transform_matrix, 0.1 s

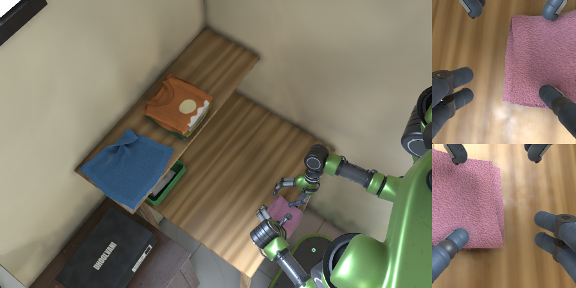R 357 -72 870, 44 53 -72, 85 0 52, 64, tips 0 -44 146, 12 37 147, -12 37 147. L 357 24 870, 44 -53 -73, -86 0 -52, 64, tips 0 44 145, 12 -38 147, -12 -38 147. Base. Camera 188 499 2493, 29 -34 -90, -81 -58 -4
right matrix: -0.280 0.854 0.439 0.357 0.846 0.004 0.533 -0.072 0.453 0.520 -0.724 0.870; gripper: 0.064; thumb: 0.000 -0.044 0.146; index: 0.012 0.037 0.147; middle: -0.012 0.037 0.147
left matrix: -0.270 -0.856 0.441 0.357 -0.851 -0.003 -0.526 0.024 0.451 -0.517 -0.727 0.870; gripper: 0.064; thumb: 0.000 0.044 0.145; index: 0.012 -0.038 0.147; middle: -0.012 -0.038 0.147
base: 0.000 0.000 0.000

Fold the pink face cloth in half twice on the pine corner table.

right matrix: -0.311 0.815 0.489 0.330 0.845 0.002 0.535 -0.073 0.435 0.580 -0.689 0.877; gripper: 0.060; thumb: 0.000 -0.040 0.146; index: 0.012 0.038 0.147; middle: -0.012 0.038 0.147
left matrix: -0.303 -0.816 0.493 0.329 -0.849 -0.005 -0.529 0.024 0.434 -0.579 -0.690 0.877; gripper: 0.061; thumb: 0.000 0.040 0.145
